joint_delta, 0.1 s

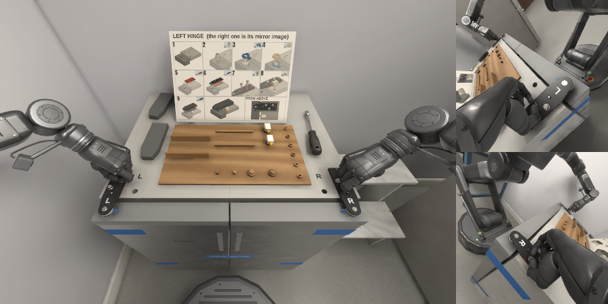R joints 100 72 -106 92 134 -80 -99, 390 -338 6, -4 9 -99, -33 94 10, 0, tips 14 36 106, 19 56 109, 6 45 64, -10 43 56, -22 42 51. L joints 107 68 -113 97 128 -70 -84, 415 308 7, 1 4 -100, 20 98 5, 0, tips 22 -36 107, 18 -56 109, 7 -45 64, -10 -43 56, -22 -41 51. Torso joints 222. Base. Head 0 43. Camera 128 0 466, 65 0 -76, 0 -100 0

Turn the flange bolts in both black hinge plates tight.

R498510502507500520522500t509525481i506476479m500500500r500500500l500500500 L494492503492503485474500t500474480i507526477m500500499r500500500l500500500 B500500500
